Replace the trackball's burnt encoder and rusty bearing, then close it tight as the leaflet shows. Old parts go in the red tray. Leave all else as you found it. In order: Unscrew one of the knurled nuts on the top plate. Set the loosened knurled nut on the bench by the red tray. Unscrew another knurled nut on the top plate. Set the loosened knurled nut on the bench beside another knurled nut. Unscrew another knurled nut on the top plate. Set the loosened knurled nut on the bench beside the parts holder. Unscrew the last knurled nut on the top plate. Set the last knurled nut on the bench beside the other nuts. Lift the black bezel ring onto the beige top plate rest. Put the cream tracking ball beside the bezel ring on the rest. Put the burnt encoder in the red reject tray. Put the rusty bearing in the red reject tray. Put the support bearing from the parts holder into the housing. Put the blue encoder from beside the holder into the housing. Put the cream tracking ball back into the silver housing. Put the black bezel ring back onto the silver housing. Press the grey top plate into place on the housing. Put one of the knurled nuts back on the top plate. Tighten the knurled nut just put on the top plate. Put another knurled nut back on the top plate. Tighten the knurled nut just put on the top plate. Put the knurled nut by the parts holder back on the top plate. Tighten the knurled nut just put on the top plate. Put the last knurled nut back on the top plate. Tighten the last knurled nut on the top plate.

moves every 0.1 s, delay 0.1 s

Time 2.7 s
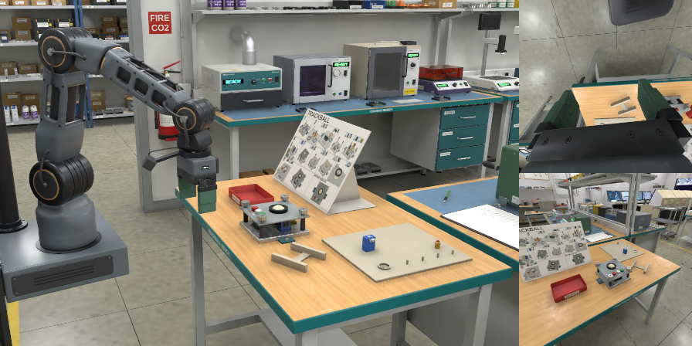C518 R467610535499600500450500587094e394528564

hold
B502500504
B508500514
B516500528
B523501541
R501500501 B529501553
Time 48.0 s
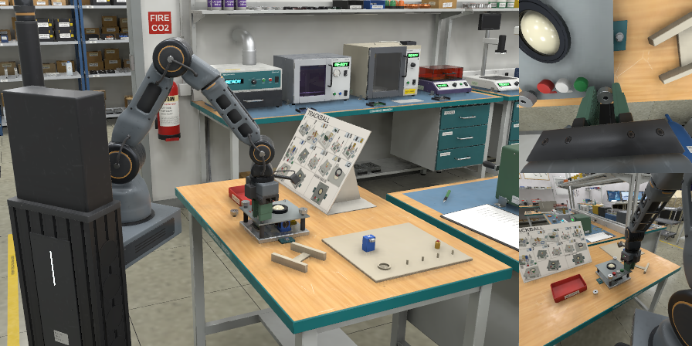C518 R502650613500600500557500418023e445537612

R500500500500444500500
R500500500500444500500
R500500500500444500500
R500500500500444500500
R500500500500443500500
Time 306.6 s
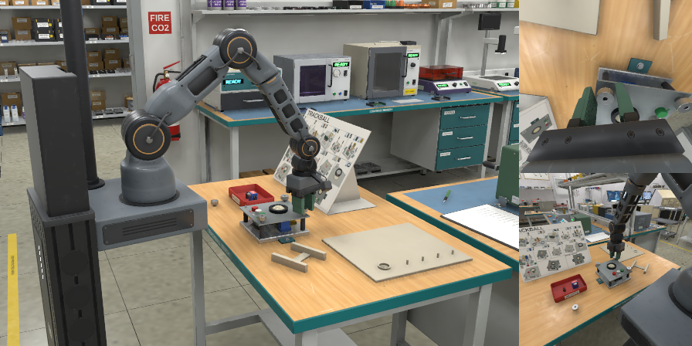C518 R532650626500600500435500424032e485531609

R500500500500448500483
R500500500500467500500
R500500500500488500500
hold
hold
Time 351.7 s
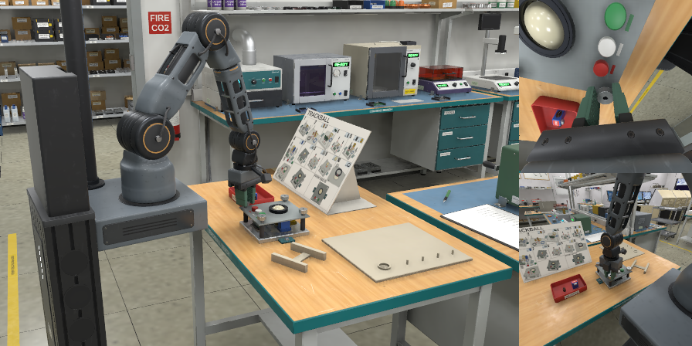C518 R489650641500600500428500430023e465521621

R500500500501557500500
R500499500501556500500
R499499499501557500500
R499499499501556500500
R499499499500556501500
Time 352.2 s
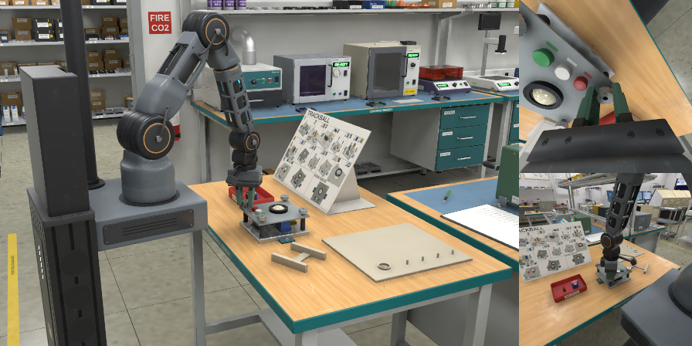C518 R490650641501600500404500529023e465521621

R499499499500557501500
R499499500501557501500
R499499500501556501500
R499499500501557500500
R499499500500557500500
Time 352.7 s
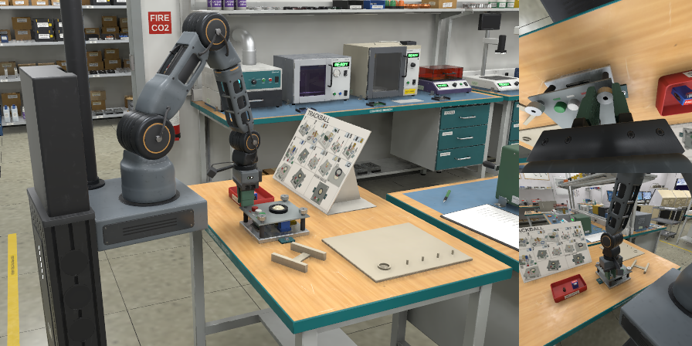C518 R490650641500600500478500597023e466521621

R499499500501557501500
R499499500501556501500
R499499500501556500500
R499499500501557500500
R499499500501557500500
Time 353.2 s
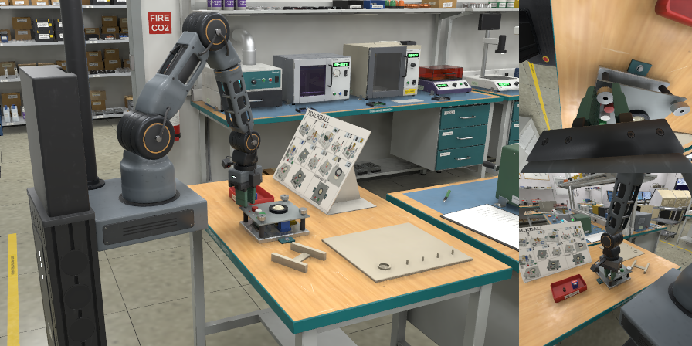C518 R490650641500600500574500567023e466521621

R499499501501556500500
R499499501501556500500
R499499501501555500500
R499499501501552500510
R499499501501534500509
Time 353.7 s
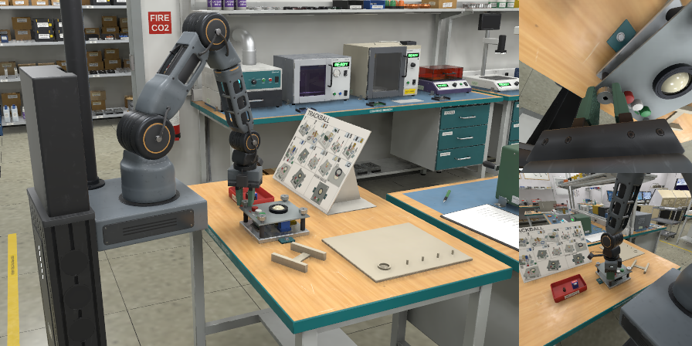C518 R489650641500600500598500479023e466521621

hold
hold
hold
R500500500500500500500
hold
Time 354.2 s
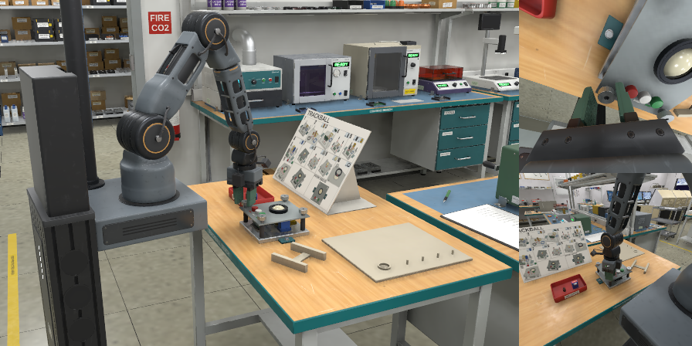C518 R489650641500600500587500451032e465521621

hold
R501500500500476500500
R501500500500453500500
R500500500500445500500
R500499500500444500500
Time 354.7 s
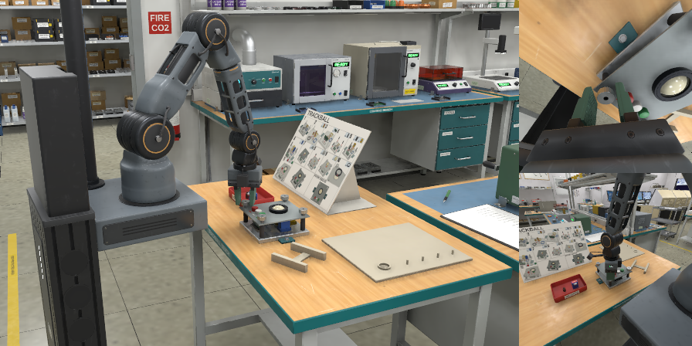C518 R489650641500600500600500493032e466521621

R500499500500443500500
R500500500500444500500
R500500499500444500500
R500500500500444499500
R500500500500444499500
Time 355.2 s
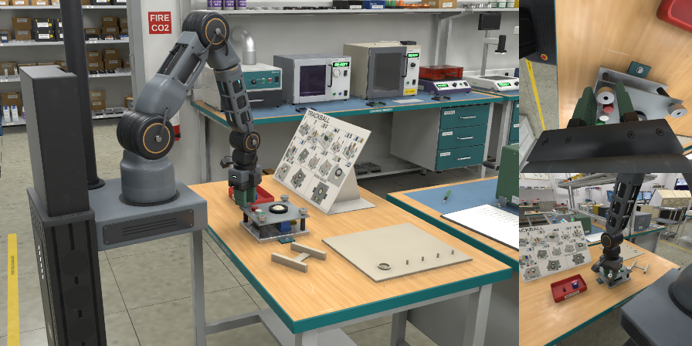C518 R489649641500600500555500584032e466521620

R500500500499443500500
R500500500499443500500
R500500500500443500500
R500500500500444500500
R500500500500445500500
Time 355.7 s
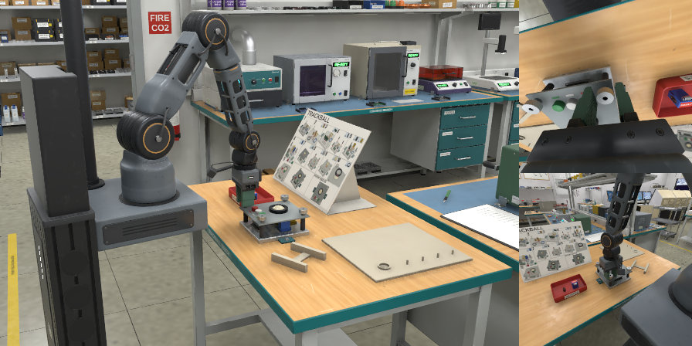C518 R489650641500600500453500588032e465521621

R500500500500444499500
R500500500500444499500
R500500500499443500500
R500500500499444500500
R500500500500444500500
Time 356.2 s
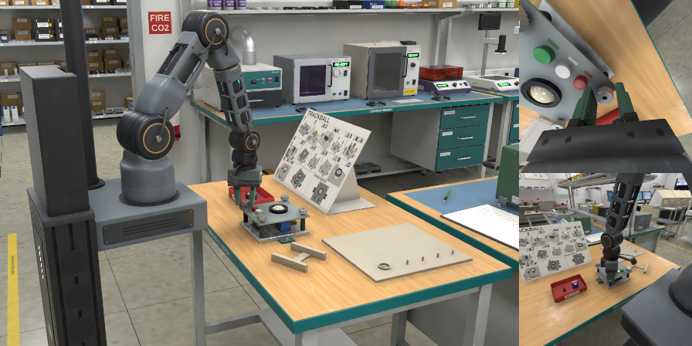C518 R489650641500600500400500503032e465521621

R500500500500444500500
R500500500500444499500
R500500500500444499500
R500500499500444500500
R500500500500444500500
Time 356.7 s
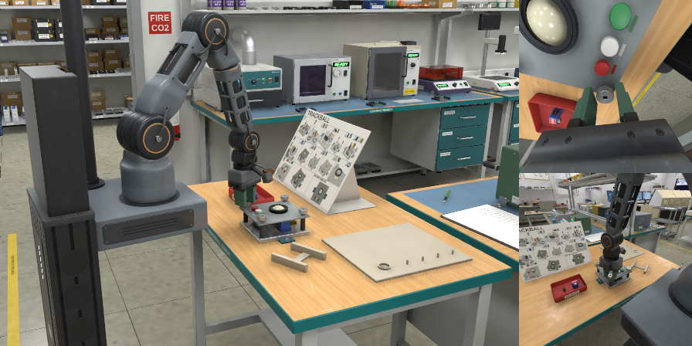C518 R489650641500600500448500415032e465521621

R500500500500444500500
R500500500499447499483
R500500500500468499500
R500500500500489500500
hold
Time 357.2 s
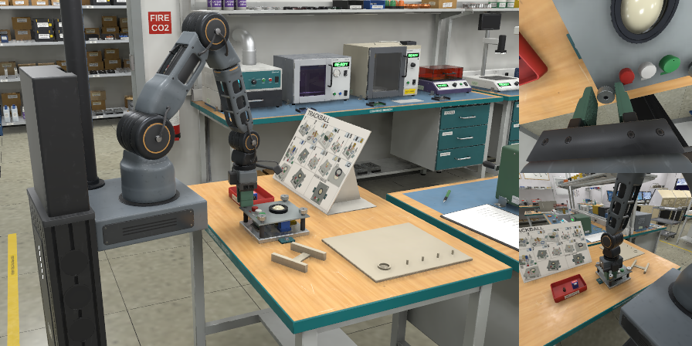C518 R489650641500600500527500404026e465521621

R500499500500500500500
hold
R500499500500504500500
R500499500500524500500
R500499500500545500500
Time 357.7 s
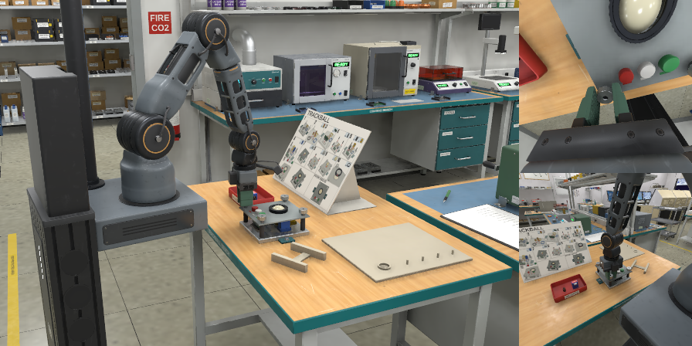C518 R489650641500600500520500402023e465521621

R500499500500554500500
R500499500501556500500
R500499500501556500500
R500499500501556500500
R500499499501556500500
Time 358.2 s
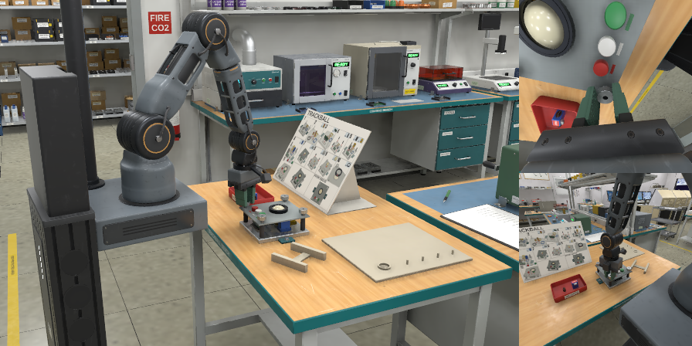C518 R489650641500600500428500430023e465521621

R500499499501557500500
R500499499501556500500
R500499499501556501500
R499499499500556501500
R499499499500557500500
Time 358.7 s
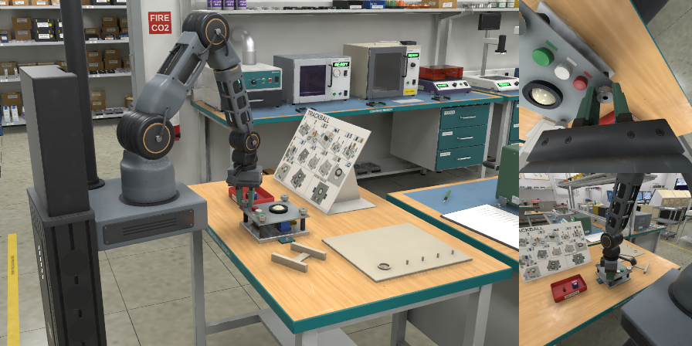C518 R490650641500600500404500529023e466521621

R499499499500556501500
R499499499500556501500
R498499499501557500500
R498499499501556500500
R498499500501556501500
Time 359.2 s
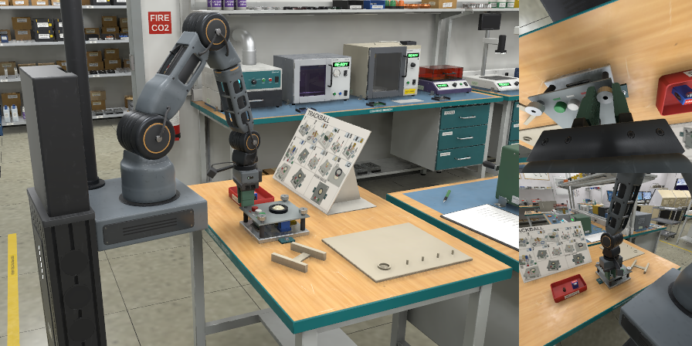C518 R490650641501600500478500598023e466521621

R498499500501557501500
R498499500501556501500
R498499500501556501500
R498499500501556501500
R499499501501556500500
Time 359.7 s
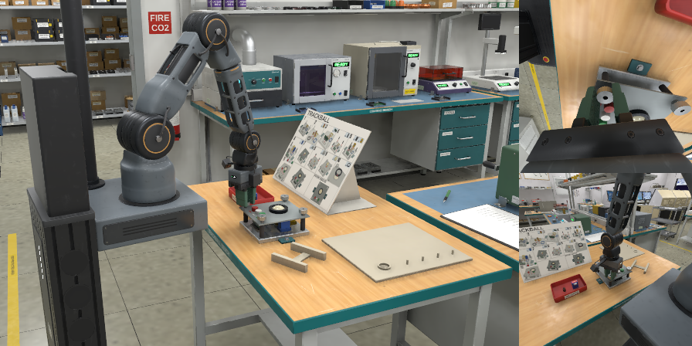C518 R490650641500600500574500567023e466521621

R499499501501557500500
R499499501501556500500
R499499501501556500500
R499499501501552500510
R499499501501532500509
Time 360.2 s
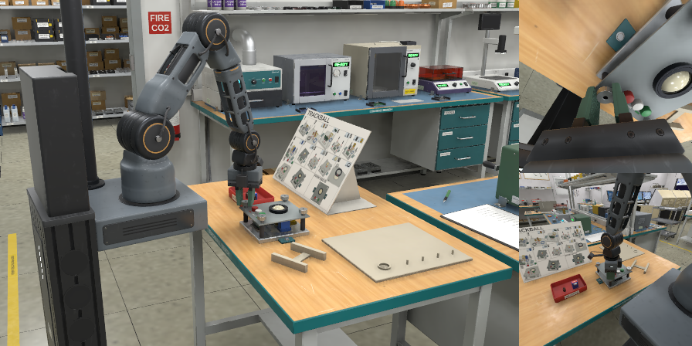C518 R489650641500600500595500469023e466521621

R500499501501512500500
hold
hold
hold
hold
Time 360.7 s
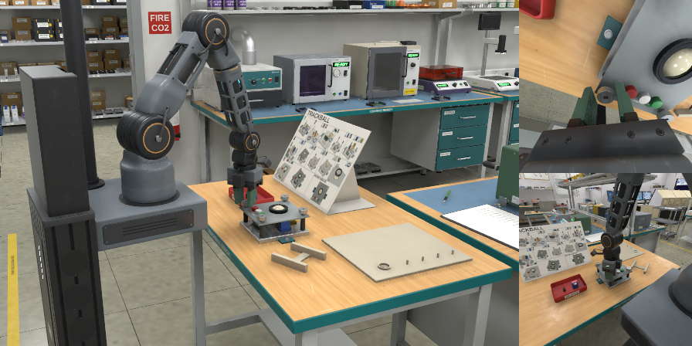C518 R489650641500600500587500451032e465521621

hold
R500500500500475500500
R500500500499451500500
R500500500499442500500
R500500500500443500500
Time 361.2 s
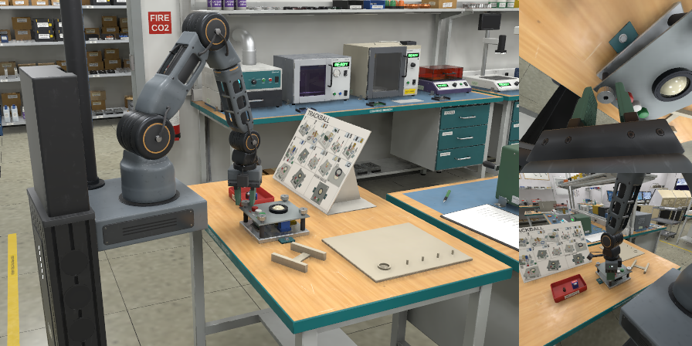C518 R489650641500600500599500485032e466521621

R500499500500442500500
R500499500500442500500
R500500500500442500500
R500500500500442500500
R500500500500442500500
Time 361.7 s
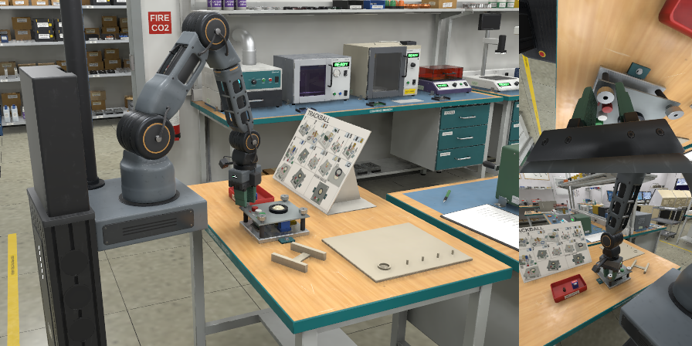C518 R489650641500600500550500587032e465521621

R500500500500443499500
R500500500500442499500
R500500500499442500500
R500500500499441500500
R500500500500442500500
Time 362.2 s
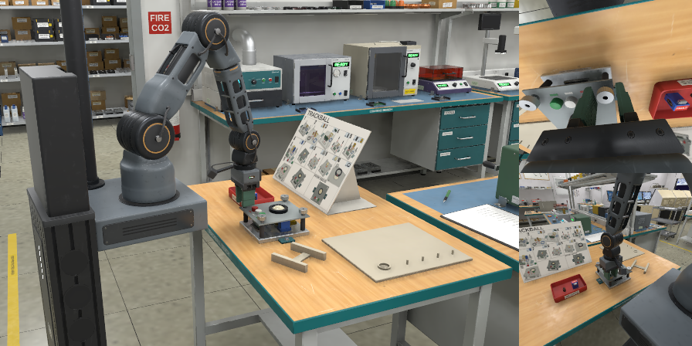C518 R489650641500600500447500585032e465521621

R500500500500442500500
R500500500500443500500
R500500500500442499500
R500500499500445499483
R500500500499466500500
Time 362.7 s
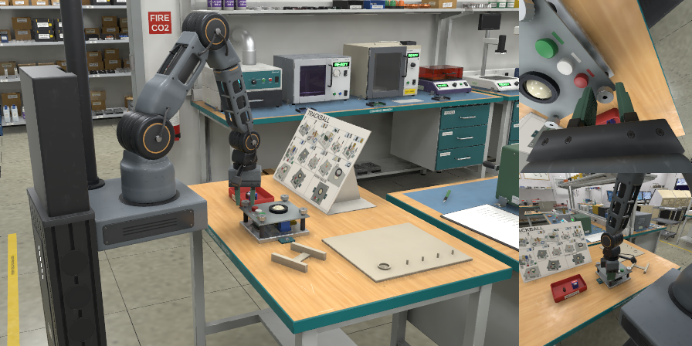C518 R489650641500600500400500493032e465521621

R500500500500488500500
hold
hold
hold
R500500499500504500500
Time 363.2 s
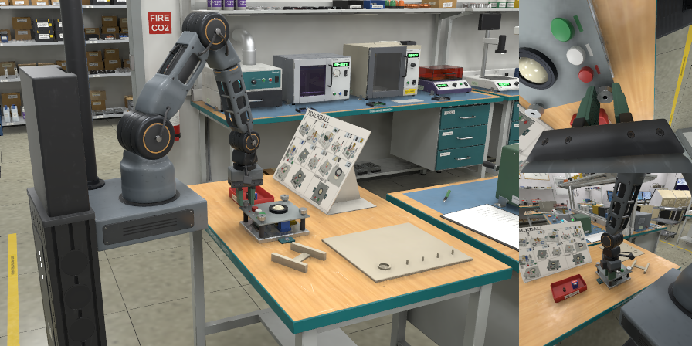C518 R489650641500600500404500473023e465521621

R500500499500524500500
R500500499500546500500
R499500499500557501500
R499500499500559501500
R499499499500559501500
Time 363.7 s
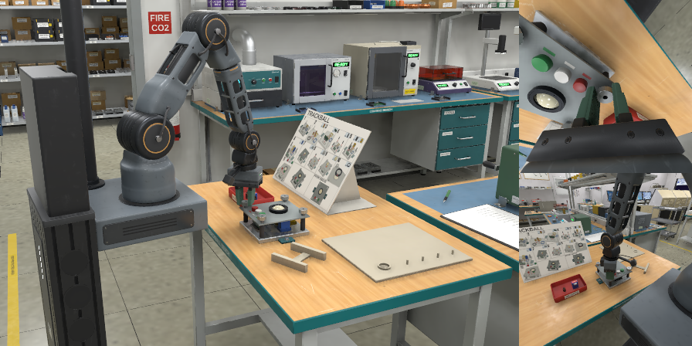C518 R490650641501600500408500538023e465521621

R499499499500558501500
R499499499501558501500
R499499500501559501500
R499499500500558501500
R499499500500558501500
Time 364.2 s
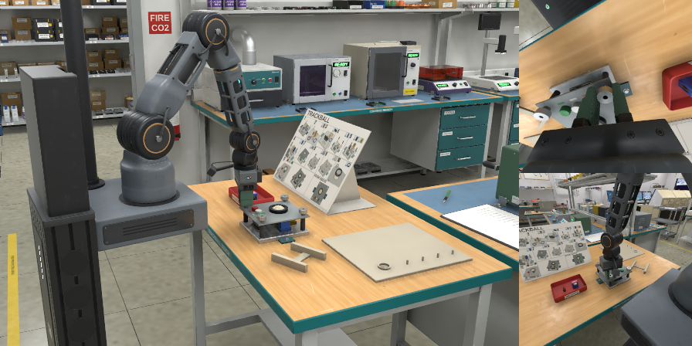C518 R490650641500600500491500600023e466521621

R499499500501559500500
R499499500501559500500
R499499500501558500500
R499499500501558500500
R499499501501559500500
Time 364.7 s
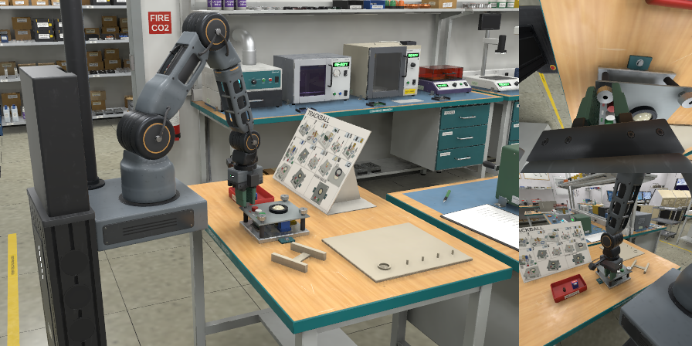C518 R490650641500600499584500555023e466521621

R499499501501555500500
R499499501501534500500
R499499501501513500500
hold
R499499501500502500500
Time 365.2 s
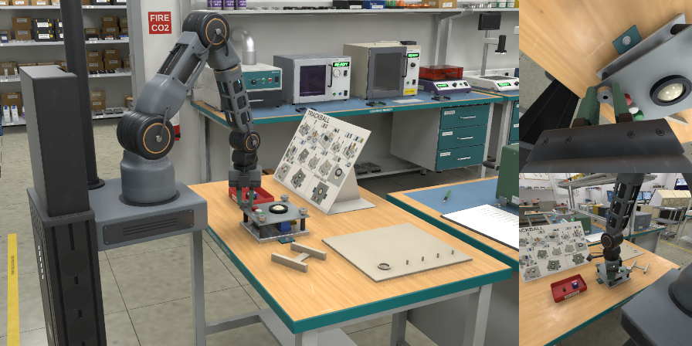C518 R489650641500600500600500496023e466521621

hold
hold
R499499501500501500522
hold
hold
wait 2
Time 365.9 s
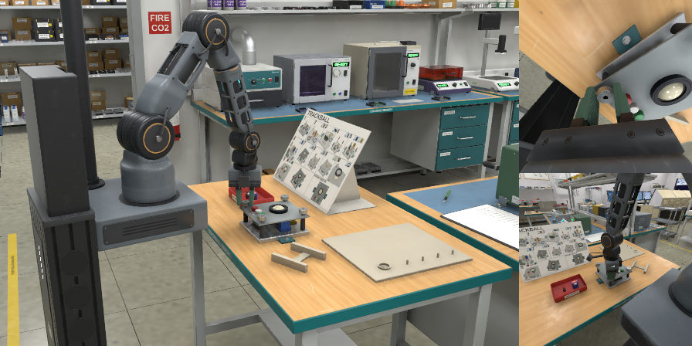C518 R489650641500600500600500495030e465521621

hold
R501498500
R500487500
R500474499
R500464499
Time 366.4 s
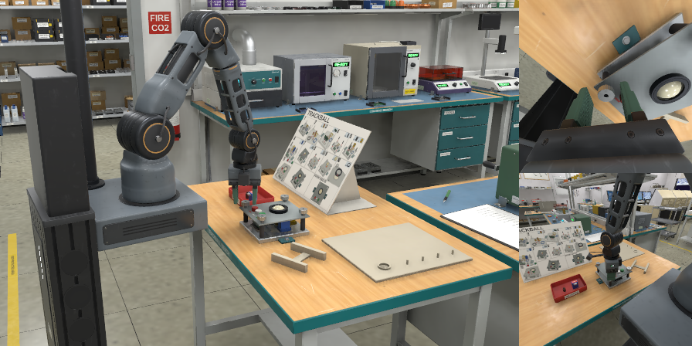C518 R489647641500600500600500495045e464519619

R500459500
R500462500
R499471500
R500484500
hold
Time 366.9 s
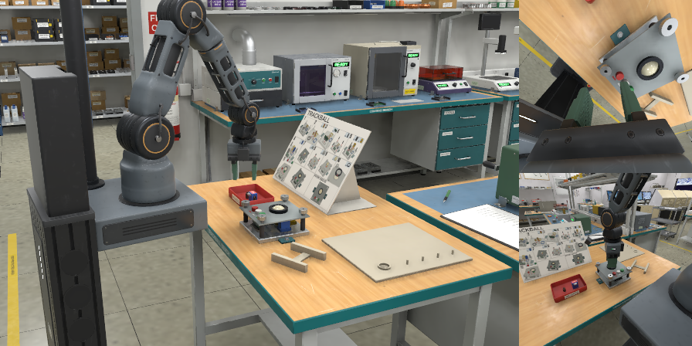C518 R489628641500600500600500494045e451510608

hold
hold
hold
hold
hold
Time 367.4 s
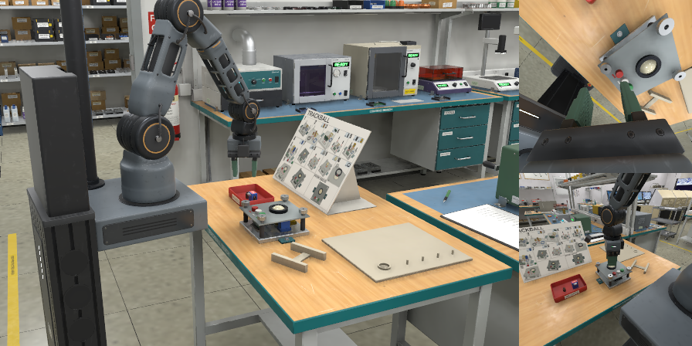C518 R489627641500600500600500494045e450509608

hold
hold
hold
hold
hold
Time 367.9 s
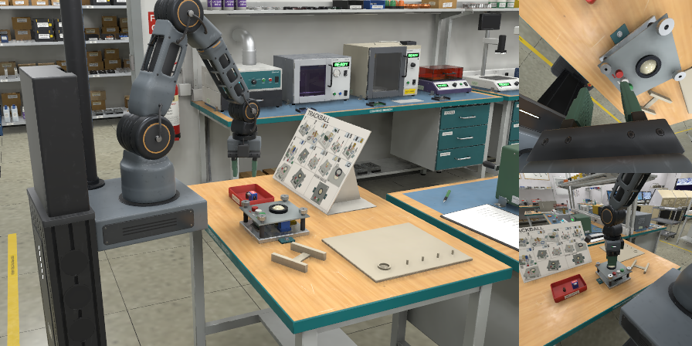C518 R489627641500600500600500494045e450509608

done
